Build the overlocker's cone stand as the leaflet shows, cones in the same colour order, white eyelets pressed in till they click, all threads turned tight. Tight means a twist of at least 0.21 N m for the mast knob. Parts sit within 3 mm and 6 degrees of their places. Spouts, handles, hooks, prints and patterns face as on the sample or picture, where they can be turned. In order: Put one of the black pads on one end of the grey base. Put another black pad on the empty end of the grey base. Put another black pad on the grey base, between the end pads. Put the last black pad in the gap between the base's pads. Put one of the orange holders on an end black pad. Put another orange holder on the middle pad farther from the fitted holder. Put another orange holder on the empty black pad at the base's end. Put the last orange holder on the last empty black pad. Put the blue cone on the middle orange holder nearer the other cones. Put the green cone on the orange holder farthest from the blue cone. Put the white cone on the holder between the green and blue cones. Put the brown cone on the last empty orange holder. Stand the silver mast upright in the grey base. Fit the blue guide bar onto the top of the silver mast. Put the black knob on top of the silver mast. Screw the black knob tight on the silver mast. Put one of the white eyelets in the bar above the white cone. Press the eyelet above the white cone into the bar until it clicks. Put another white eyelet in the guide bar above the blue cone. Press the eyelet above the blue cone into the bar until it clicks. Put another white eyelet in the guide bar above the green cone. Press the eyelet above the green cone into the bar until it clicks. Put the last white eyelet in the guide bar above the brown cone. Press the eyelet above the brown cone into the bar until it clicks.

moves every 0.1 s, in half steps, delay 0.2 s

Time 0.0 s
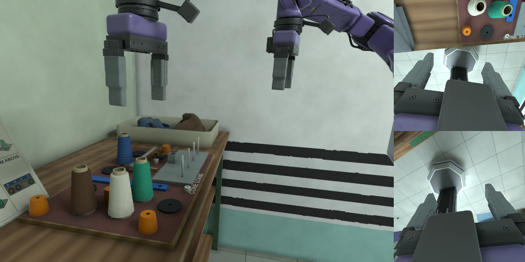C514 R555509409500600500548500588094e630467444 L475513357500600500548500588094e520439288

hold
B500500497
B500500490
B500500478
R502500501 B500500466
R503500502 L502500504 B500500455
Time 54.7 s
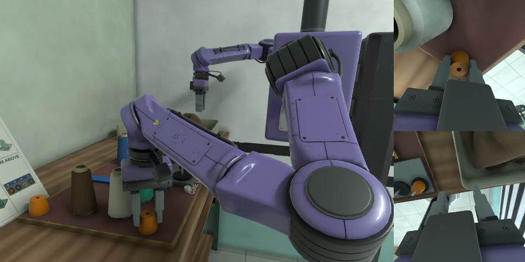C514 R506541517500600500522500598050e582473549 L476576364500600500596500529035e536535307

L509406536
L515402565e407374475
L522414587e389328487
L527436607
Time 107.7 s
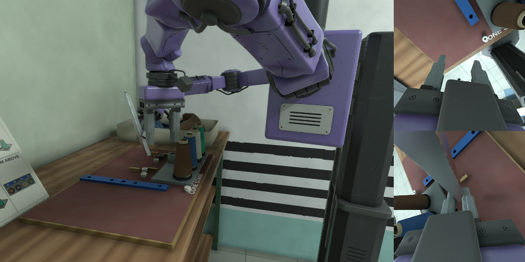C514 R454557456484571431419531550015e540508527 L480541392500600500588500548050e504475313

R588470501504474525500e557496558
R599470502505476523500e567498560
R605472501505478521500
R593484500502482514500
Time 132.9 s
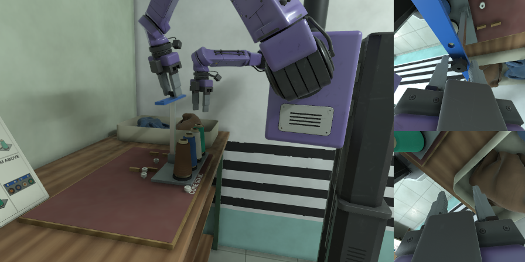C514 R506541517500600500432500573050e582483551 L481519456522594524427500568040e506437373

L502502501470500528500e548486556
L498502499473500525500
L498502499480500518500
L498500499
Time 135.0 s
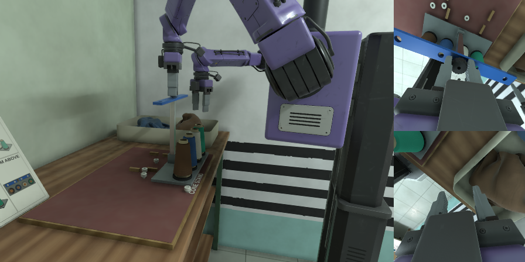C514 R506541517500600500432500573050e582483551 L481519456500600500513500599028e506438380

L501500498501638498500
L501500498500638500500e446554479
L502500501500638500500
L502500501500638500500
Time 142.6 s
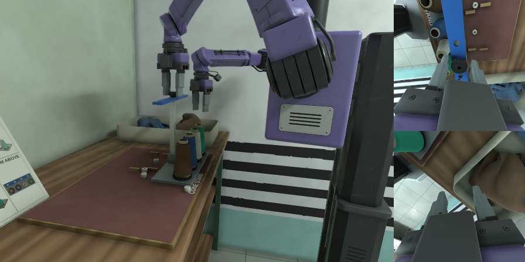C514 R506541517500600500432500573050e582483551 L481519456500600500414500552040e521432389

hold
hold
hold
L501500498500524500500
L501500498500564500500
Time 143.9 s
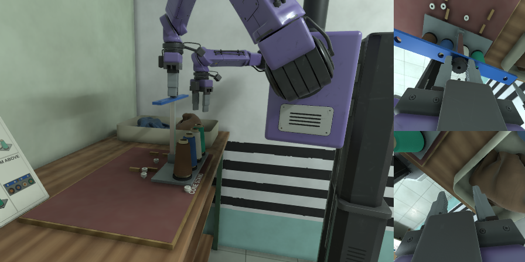C514 R506541517500600500432500573050e582483551 L481519456500600500516500599029e507437381

L500500500501642498500
L500500500500642500500e443554477
L500500500500642500500
L500500500500642500500e450556484
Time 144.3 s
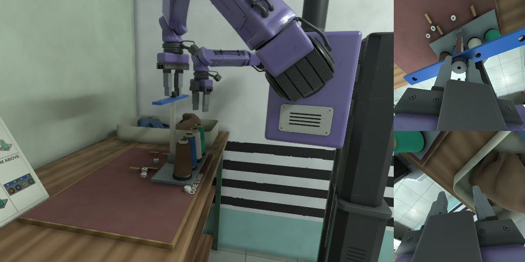C514 R506541517500600500432500573050e582483551 L481519456500600500577500564029e497444376

L500498500501642498500
L503498500500642500500e458556490
L503498500500642500500
L503500500500642500500e466558496
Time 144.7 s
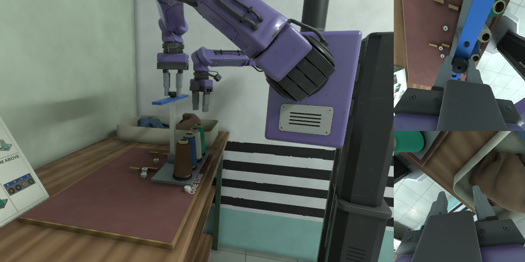C514 R506541517500600500432500573050e582483551 L481519456500600500597500477029e488453373

L500500500498640499500
L500500500498642499500e470560501
L500500500498642499500
L501500498500642497500e474560501
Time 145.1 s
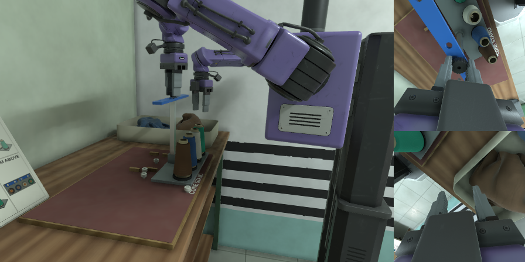C514 R506541517500600500432500573050e582483551 L481519456499600500559500419029e483463372

L503498500501642498500
L503498500500642500500e480562508
L503498500500642500500
L502500501500642500500
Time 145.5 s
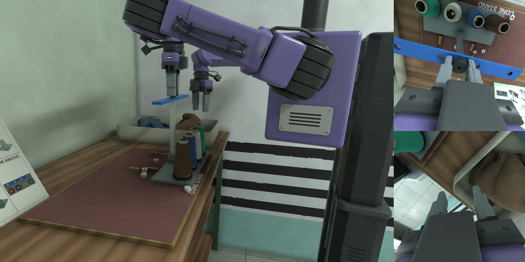C514 R506541517500600500432500573050e582483551 L481519456500600500481500402029e478472372

L500500500500642500500e488558513
L500500500500642500500
L500500500500642500500e492562519
L500500500500642500500
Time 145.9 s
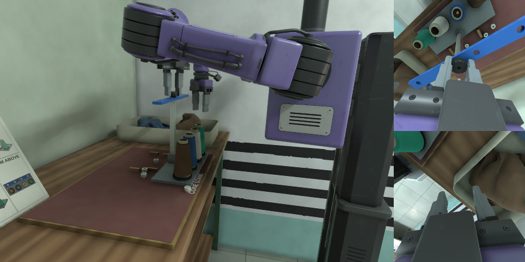C514 R506541517500600500432500573050e582483551 L481519456500600500410500455029e476482374

L500500500500642500500
L500498500500642500500e499558522
L502498501500640500500
L500498500500636500500
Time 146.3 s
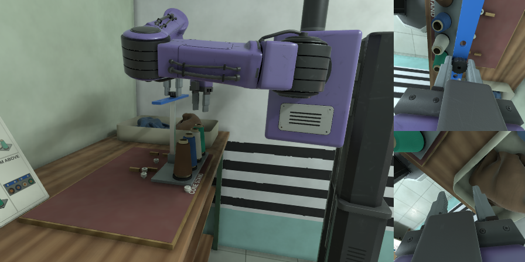C514 R506541517500600500432500573050e582483551 L481519456500600500406500535029e475491377

L500498500500610500500
L501500498500570500500
hold
hold
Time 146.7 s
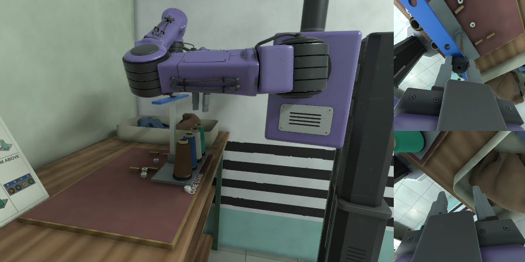C514 R506541517500600500432500573050e582483551 L481519456500600500448500586029e475500380

hold
hold
L502498501500500500511
hold
hold
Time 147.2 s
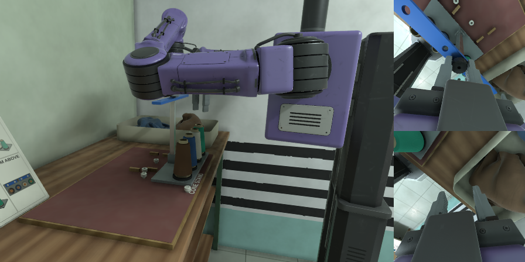C514 R506541517500600500432500573050e582483551 L481519456500600500461500592029e475501380

hold
L498500499500476500500
L498500499500436500500
L498500499500396500500e496470488
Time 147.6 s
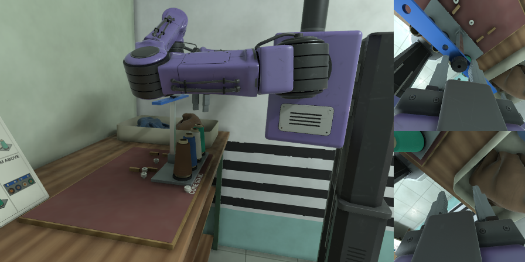C514 R506541517500600500432500573050e582483551 L481519456500600500461500592040e475501380

L501500498501372498500
L500500500501362498500
L500500500500358500500
L500500500500358500500e503442482
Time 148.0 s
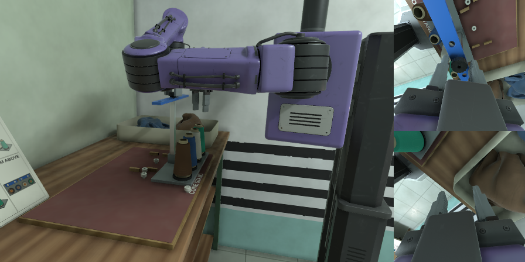C514 R506541517500600500432500573050e582483551 L481519456500600500423500564040e475496379

L500500500500358500500
L501500498500358500500e507446483
L498498499500358500500
L498498499500358500500e512442487
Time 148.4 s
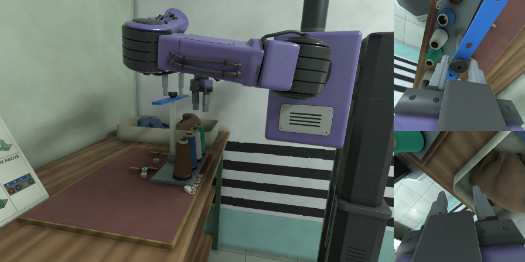C514 R506541517500600500432500573050e582483551 L481519456500600500401500488040e475487375

L500498500500358500500
L500500500500358500500e515446489
L500500500500358500500
L501500498500360500500e519448494
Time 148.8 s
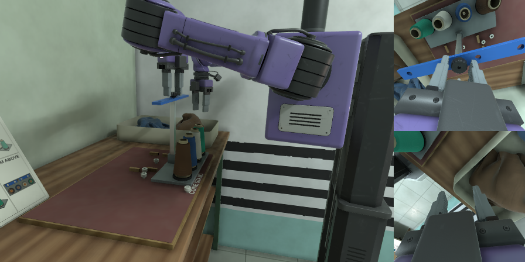C514 R506541517500600500432500573050e582483551 L481519456500600500441500419040e477477373

L501500498500360500500
L501498498499358502500e526446499
L500498500499358502500
L500498500500358500500e529446504
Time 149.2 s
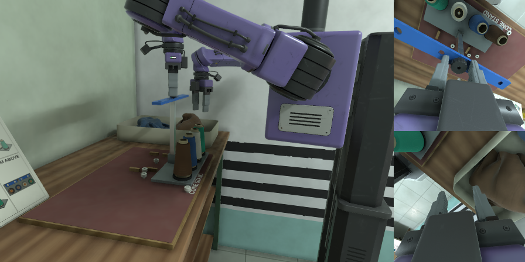C514 R506541517500600500432500573050e582483551 L481519456501600500508500400040e480468372

L500500500500358500500
L500500500500358500500e534446507
L500500500500358500500
L498498499500358500500e541450512
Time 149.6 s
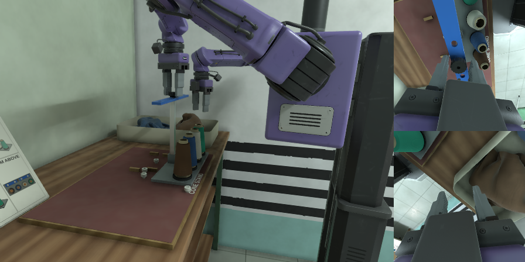C514 R506541517500600500432500573050e582483551 L481519456500600500584500446040e485458372

L500498500500358500500
L500500500500358500500e547452516
L500500500500358500500
L500500500500358500500e553454523
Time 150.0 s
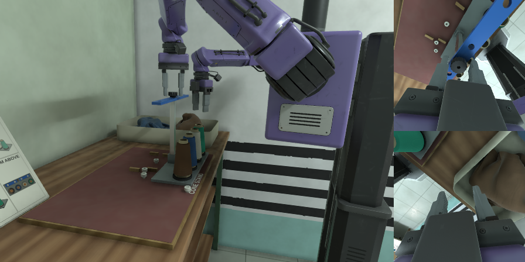C514 R506541517500600500432500573050e582483551 L481519456500600500597500525040e492449374

L501498498500358500500
L500498500500358500500e558458529
L500498500500358500500
L498500499500358500500e562466534
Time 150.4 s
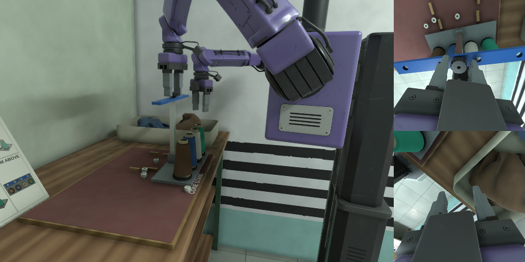C514 R506541517500600500432500573050e582483551 L481519456500600500548500588040e501441378

L498500499500358500500
L498500499500360500500e562476537
L500498500499364502500
L500498500500390500500
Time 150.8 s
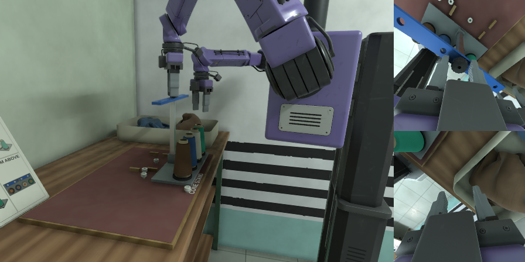C514 R506541517500600500432500573050e582483551 L481519456500600500468500595040e512435383

L500498500500432500500
L500500500500470500500
hold
hold
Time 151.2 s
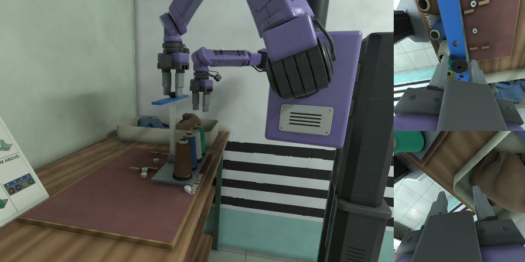C514 R506541517500600500432500573050e582483551 L481519456500600500416500555040e521432389

hold
L501500498500502500460
hold
hold
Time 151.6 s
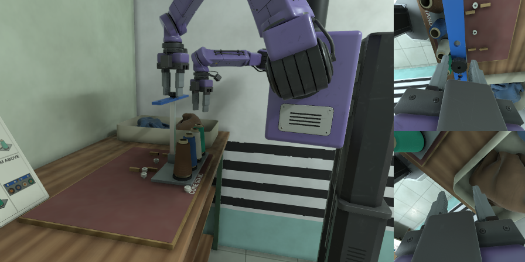C514 R506541517500600500432500573050e582483551 L481519456500600500414500552040e521432390

L500500500500500500500
L500500500500506500500
L500500500500542500500
L500500500500582500500e456510471
L500500500500616500500
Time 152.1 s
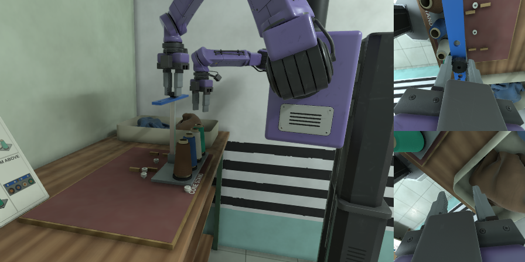C514 R506541517500600500432500573050e582483551 L481519456500600500415500553029e521432389

L500500500501632498500
L500500500501638498500e431528458
L501500498501640498500
L501500498500640500500
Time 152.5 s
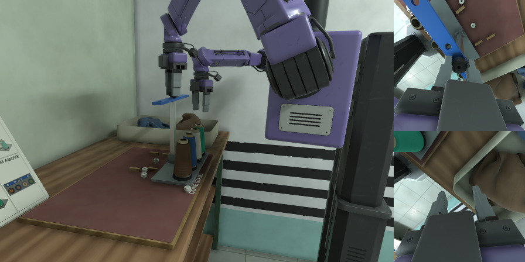C514 R506541517500600500432500573050e582483551 L481519456499600500447500585029e514434385

L500500500500640500500e437542468
L500500500498640499500
L500500500500640497500
L500500500500640497500e443550477
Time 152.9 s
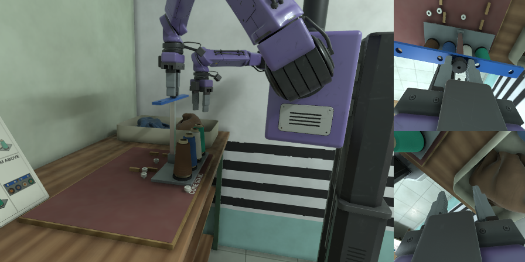C514 R506541517500600500432500573050e582483551 L481519456499600500534500594029e503439378

L501500498501640498500
L503500500501640498500e448554480
L503500500501640498500
L502500501501640498500e457558489
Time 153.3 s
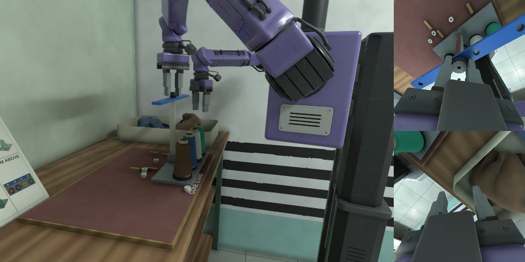C514 R506541517500600500432500573050e582483551 L481519456500600500591500541029e494447375

L500500500500640497500
L500500500500638497500e461560492
L501500498500638500500
L503500500500640500500e468558497
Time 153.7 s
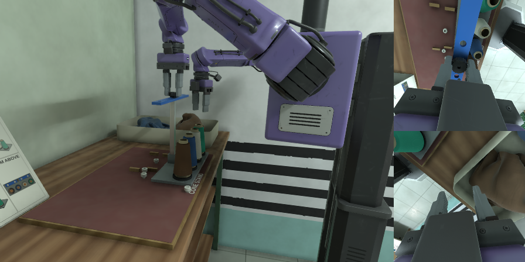C514 R506541517500600500432500573050e582483551 L481519456500600500596500472029e487456372

L503498500500640500500
L500498500498640499500e473558503
L500498500498640499500
L500500500498640499500e478560507
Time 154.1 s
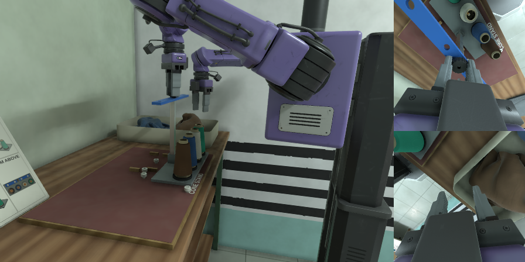C514 R506541517500600500432500573050e582483551 L481519456500600500546500411029e481466372

L501500498501640498500
L503500500501640498500
L503500500501640498500e486558510
L502500501500640500500
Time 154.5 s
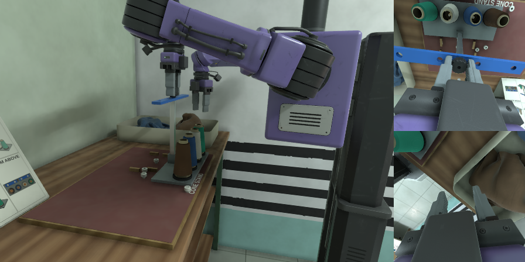C514 R506541517500600500432500573050e582483551 L481519456500600500459500409029e477475373

L502500501500640500500e490560515
L500498500500640500500
L500498500501640498500e494562515
L500498500501640498500
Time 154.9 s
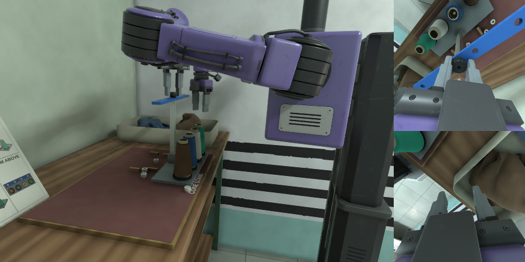C514 R506541517500600500432500573050e582483551 L481519456500600500406500467029e475484374

L500500500500640500500e498562523
L502500501500636500500
L502500501500626500500
L502500501500590500500
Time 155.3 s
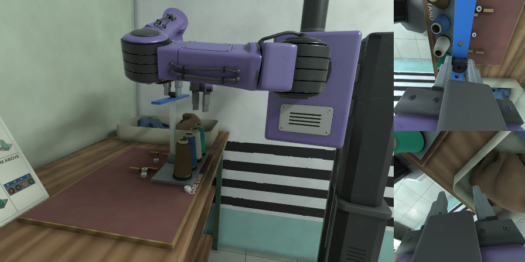C514 R506541517500600500432500573050e582483551 L481519456500600500411500545029e475494377

hold
hold
hold
hold
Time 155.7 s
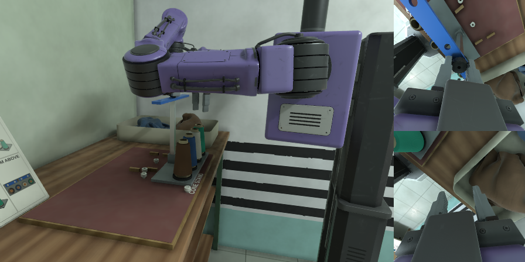C514 R506541517500600500432500573050e582483551 L481519456500600500450500587029e475500380

L500498500500500500511
hold
hold
hold
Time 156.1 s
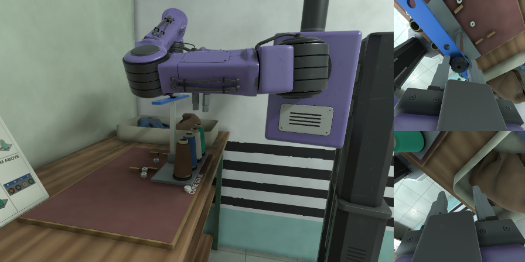C514 R506541517500600500432500573050e582483551 L481519456500600500451500587040e475500380

L501500498500492500500
L501500498500458500500
L501500498500416500500
L500500500500382500500e498462486
L500500500500366500500
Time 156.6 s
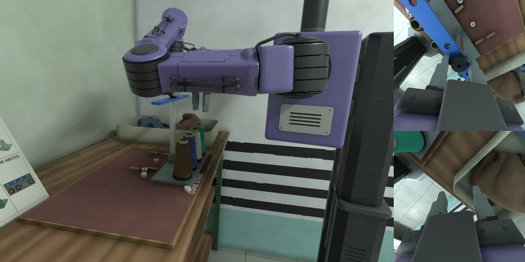C514 R506541517500600500432500573050e582483551 L481519456500600500446500584040e475499380

L500500500500360500500
L500500500500358500500e502446480
L498500499502358501500
L500498500502358501500
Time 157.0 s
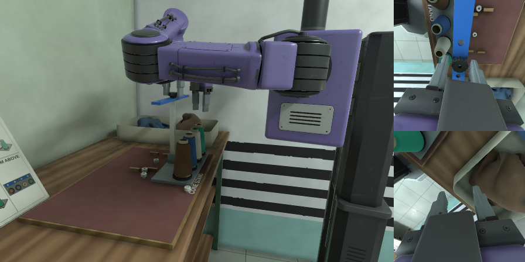C514 R506541517500600500432500573050e582483551 L481519456500600500404500529040e475492377

L498498499500358500500e510442483
L500498500500358500500
L500500500500358500500e513450489
L500500500500358500500
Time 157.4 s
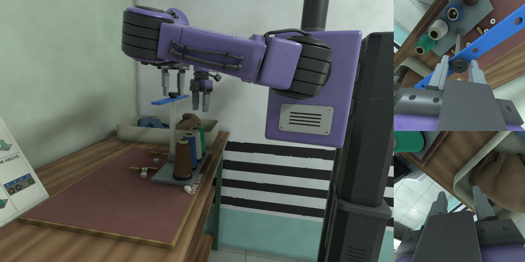C514 R506541517500600500432500573050e582483551 L481519456500600500409500459040e476482374

L501500498500358500500
L501500498500358500500e522442493
L501498498500358500500
L500498500500360500500e524446497
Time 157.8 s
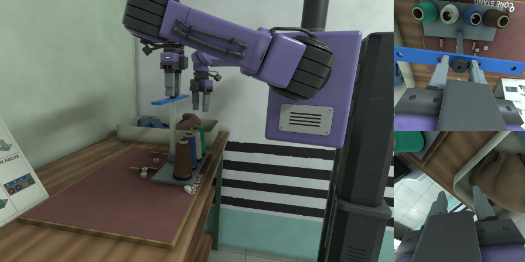C514 R506541517500600500432500573050e582483551 L481519456500600500478500402040e478472372

L500498500500360500500
L500500500500358500500e529446504
L498500499499358502500
L500500500500358500500e534448507
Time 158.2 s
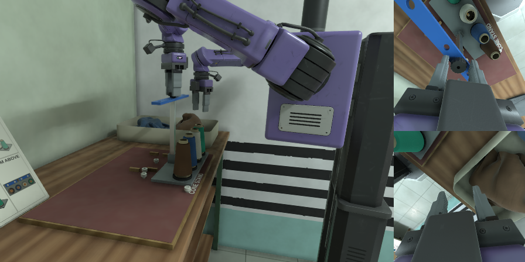C514 R506541517500600500432500573050e582483551 L481519456500600500547500412040e482463372

L500498500500358500500
L500498500500358500500e539450511
L500498500500358500500
L500500500500358500500
